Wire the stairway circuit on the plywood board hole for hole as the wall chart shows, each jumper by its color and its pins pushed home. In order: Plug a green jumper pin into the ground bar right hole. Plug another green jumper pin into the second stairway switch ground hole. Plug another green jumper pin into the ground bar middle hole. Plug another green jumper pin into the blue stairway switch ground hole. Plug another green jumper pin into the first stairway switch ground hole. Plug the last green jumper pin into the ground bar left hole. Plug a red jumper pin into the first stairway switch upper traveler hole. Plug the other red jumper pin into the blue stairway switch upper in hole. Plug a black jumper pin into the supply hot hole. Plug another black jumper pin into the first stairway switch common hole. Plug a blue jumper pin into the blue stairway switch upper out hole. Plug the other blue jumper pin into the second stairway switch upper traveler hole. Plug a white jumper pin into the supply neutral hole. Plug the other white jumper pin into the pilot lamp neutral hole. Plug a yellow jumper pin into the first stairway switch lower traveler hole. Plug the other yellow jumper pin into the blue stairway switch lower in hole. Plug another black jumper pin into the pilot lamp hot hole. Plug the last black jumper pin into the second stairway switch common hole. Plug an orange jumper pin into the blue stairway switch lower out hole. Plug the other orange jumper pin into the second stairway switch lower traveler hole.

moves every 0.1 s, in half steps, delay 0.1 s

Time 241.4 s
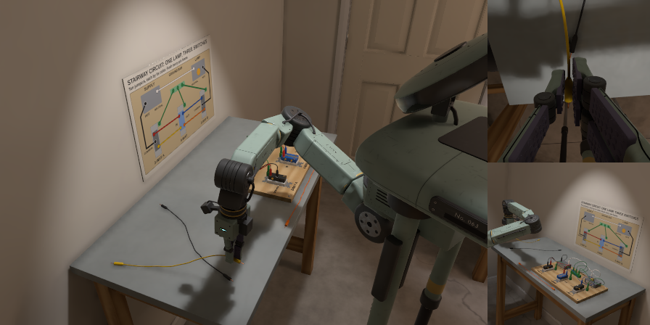C533 R490681420492600501549503587007e536633499

R475392523490496523500e536480517
R473398524489496524500e534488517
R473396524487496526500e531492517
R473394524485498527500e530492515
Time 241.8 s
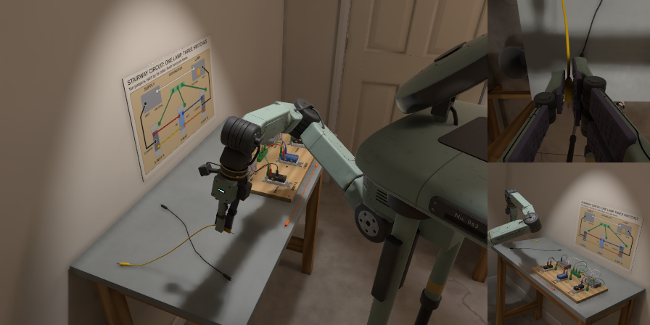C533 R484655425474596493544519588007e544628503

R473394524485500527500e524492511
R473396524487500526500
R474396525489500524500
R479402529493500523500
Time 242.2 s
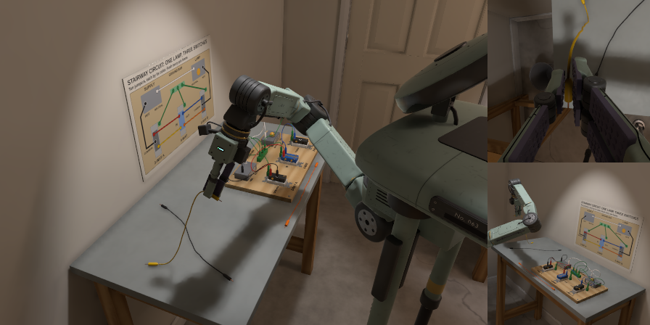C533 R479633430457589483539535585007e549626504

R487412535497500522500
R503436549500502520500e528498513
R518460562502502519500e539516528
R535492574504502518500e565530543
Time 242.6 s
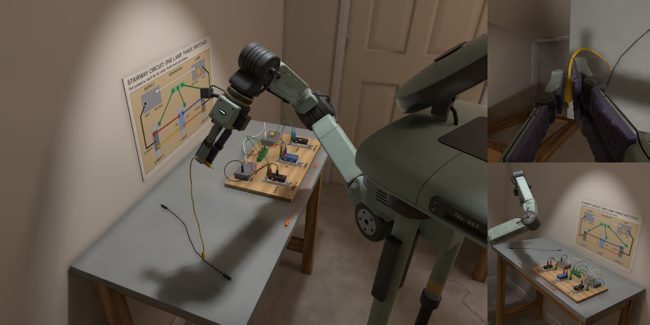C533 R478617439444581482533542584007e555625507

R546518581507502515500e582544553
R551540582510502515500e582564553
R549552578510502513500
R548558577511502511500
